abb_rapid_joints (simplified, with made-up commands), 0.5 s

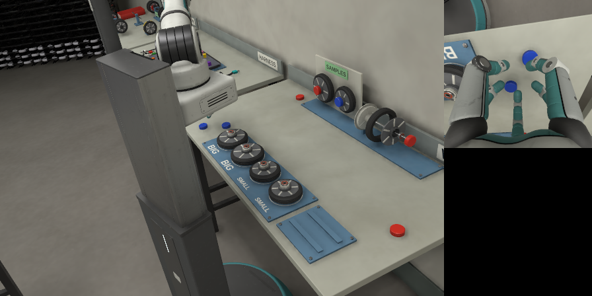R joints -56 71 80 0 29 42, 383 481 92, 0 0 -100, 97 25 0, 57, tips 0 -38 147, 34 -11 147, 21 29 147, -21 29 147, -34 -11 147. Torso joints 932. Base. Camera -506 -1010 957, 46 72 -53, 77 -61 -17
MoveAbsJ [-56.1,70.6,80.3,-0.3,29.0,41.9], v10, fine, tool0;
g_MoveTo 56.8;
Set_thumb [0.0,-37.6,147.1];
Set_index [34.1,-11.3,147.0];
Set_middle [20.7,29.3,146.9];
Set_ring [-21.3,28.6,146.9];
Set_little [-33.7,-11.1,147.1];
Set_torso [932.1];
Set_base [0.0,0.0,0.0];

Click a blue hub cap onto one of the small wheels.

MoveAbsJ [-57.7,76.9,70.8,-0.2,32.1,43.3], v100, fine, tool0;
g_MoveTo 54.9;
Set_thumb [0.0,-35.7,147.0];
Set_index [33.8,-11.4,147.0];
Set_middle [20.5,28.0,146.4];
Set_ring [-20.4,28.8,146.9];
Set_little [-33.3,-10.8,146.1];
